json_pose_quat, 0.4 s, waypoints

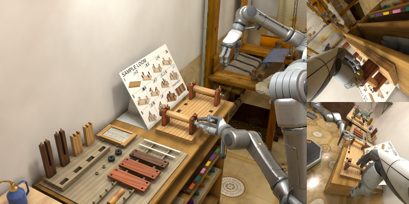R 655 -157 982, 0 -4 -100, -11 99 -4, 76, tips 11 6 134, 26 99 136, 6 98 135, -10 43 72. L 484 205 841, 93 38 -2, -36 89 26, 24, tips 15 -30 134, 26 -70 136, 7 -69 136, -11 -46 61. Base. Camera -424 1068 1678, 71 -49 -51, -58 -82 -2
{"right": {"position": [0.655, -0.157, 0.982], "rotation": [0.001, -0.056, 0.998, -0.020], "gripper": 0.076, "thumb": [0.011, 0.006, 0.134], "index": [0.026, 0.099, 0.136], "middle": [0.006, 0.098, 0.135], "ring": [-0.010, 0.043, 0.072]}, "left": {"position": [0.484, 0.205, 0.841], "rotation": [0.661, -0.043, 0.714, 0.225], "gripper": 0.024, "thumb": [0.015, -0.030, 0.134], "index": [0.026, -0.070, 0.136], "middle": [0.007, -0.069, 0.136], "ring": [-0.011, -0.046, 0.061]}, "base": [0.000, 0.000, 0.000]}

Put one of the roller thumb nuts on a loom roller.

{"right": {"position": [0.660, -0.057, 0.961], "rotation": [0.010, -0.161, 0.986, -0.036], "gripper": 0.045, "thumb": [0.014, 0.023, 0.134], "index": [0.026, 0.083, 0.135], "middle": [0.006, 0.079, 0.135], "ring": [-0.010, 0.043, 0.071]}, "left": {"position": [0.444, 0.218, 0.839], "rotation": [0.639, -0.078, 0.733, 0.219], "gripper": 0.036, "thumb": [0.014, -0.024, 0.134], "index": [0.026, -0.077, 0.135], "middle": [0.007, -0.076, 0.136], "ring": [-0.011, -0.044, 0.069]}}
